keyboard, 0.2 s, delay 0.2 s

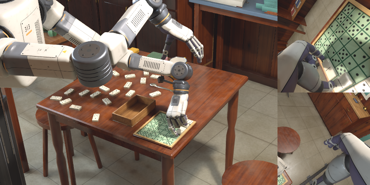R 112 609 1302, 0 100 0, 99 0 -13, 96, tips 15 -12 123, 21 106 124, 4 106 125, -13 107 122, -28 104 102. L 116 955 1389, 29 96 -3, 56 -14 81, 37, tips 14 -11 124, 15 -82 126, 6 -44 63, -10 -42 56, -22 -42 51. Base. Camera 983, -2 49 87, 100 5 0

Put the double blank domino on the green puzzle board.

L> index 0 -2 0 middle 0 1 2 ring 0 0 2 little 0 1 2
